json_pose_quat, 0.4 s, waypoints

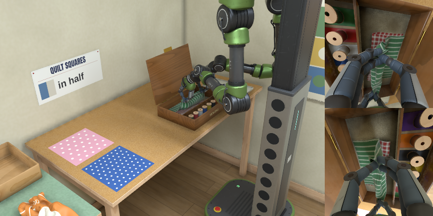R 438 -90 108, 21 0 -98, -98 0 -21, 0, tips 0 -8 144, 12 4 145, -12 6 145. L 443 82 108, 21 0 -98, 98 -1 21, 0, tips 0 8 140, 12 -1 144, -12 5 141. Base. Camera -562 1432 965, 58 -66 -48, -76 -65 -4
{"right": {"position": [0.438, -0.090, 0.108], "rotation": [0.076, -0.703, 0.703, -0.073], "gripper": 0.000, "thumb": [0.000, -0.008, 0.144], "index": [0.012, 0.004, 0.145], "middle": [-0.012, 0.006, 0.145]}, "left": {"position": [0.443, 0.082, 0.108], "rotation": [0.073, 0.706, 0.701, 0.073], "gripper": 0.000, "thumb": [0.000, 0.008, 0.140], "index": [0.012, -0.001, 0.144], "middle": [-0.012, 0.005, 0.141]}, "base": [0.000, 0.000, 0.000]}

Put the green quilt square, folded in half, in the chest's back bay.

{"right": {"position": [0.423, -0.092, 0.083], "rotation": [0.056, -0.705, 0.704, -0.056], "thumb": [0.000, 0.018, 0.127], "index": [0.012, -0.019, 0.133], "middle": [-0.012, -0.013, 0.135]}, "left": {"position": [0.428, 0.084, 0.084], "rotation": [0.054, 0.704, 0.706, 0.058], "thumb": [0.000, -0.010, 0.130], "index": [0.012, 0.017, 0.133], "middle": [-0.012, 0.016, 0.135]}}
